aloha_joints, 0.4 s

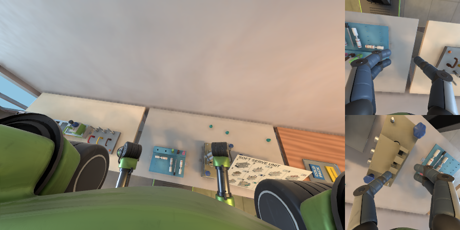R joints -6 -28 127 -27 -84 -119, 297 -228 208, -9 13 -99, -56 81 16, 47, tips 0 -32 146, 12 32 147, -12 32 147. L joints 2 -43 137 -40 -92 -94, 197 295 238, 0 0 -100, 0 100 0, 48, tips 0 33 145, 12 -32 146, -12 -32 147. Torso joints 838. Base. Camera 96 11 1022, 50 8 -86, 16 -99 0
[0.034, -0.747, 2.394, -0.695, -1.605, -1.643, 0.38, 0.000, 0.033, 0.145, 0.012, -0.032, 0.146, -0.012, -0.032, 0.147, -0.109, -0.493, 2.214, -0.476, -1.461, -2.077, 0.38, 0.000, -0.032, 0.146, 0.012, 0.032, 0.147, -0.012, 0.032, 0.147, 0.838, 0.000, 0.000, 0.000]

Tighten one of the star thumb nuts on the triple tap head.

[0.034, -0.747, 2.393, -0.695, -1.605, -1.643, 0.38, 0.000, 0.033, 0.145, 0.012, -0.032, 0.146, -0.012, -0.032, 0.147, 0.024, -0.362, 2.089, -0.485, -1.360, -2.234, 0.29, 0.000, -0.029, 0.145, 0.012, 0.028, 0.147, -0.012, 0.028, 0.147, 0.838, 0.000, 0.000, 0.000]
